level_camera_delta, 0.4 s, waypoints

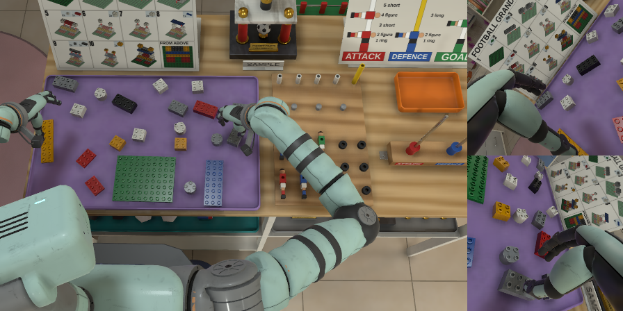R 1 1053 467, -1 100 0, -75 0 66, 40, tips 13 14 104, 20 66 105, 5 66 105. L -439 964 447, 0 100 0, -21 0 -98, 81, tips 13 10 103, 20 -89 104, 6 -89 105. Base. Camera 1949, 0 94 35, 100 0 0

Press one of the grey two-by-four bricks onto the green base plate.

R510541512501467500505t500497500i500502500m500502500 L500500500500500500500i500500500m500500500 B500500500
